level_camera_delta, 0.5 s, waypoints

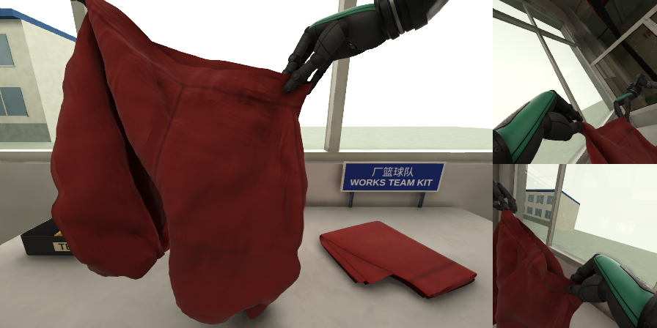R 74 -51 345, -58 79 20, -32 -45 83, 0, tips 16 42 125, 22 55 127, 5 51 127, -13 47 122, -28 49 109. L -228 -170 325, 80 52 30, -44 85 -29, 0, tips 15 -41 125, 22 -52 126, 2 -47 124, -12 -47 122, -28 -49 109. Base. Head 0 -2. Camera 1214, 0 25 97, 100 0 0

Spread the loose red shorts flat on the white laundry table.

R506473505518513493500t504537480i497476489m500487493r500500500l501500500 L491515514501481507501t504464481i496524489m502508496r500500500l500501500 B500500500 E500501
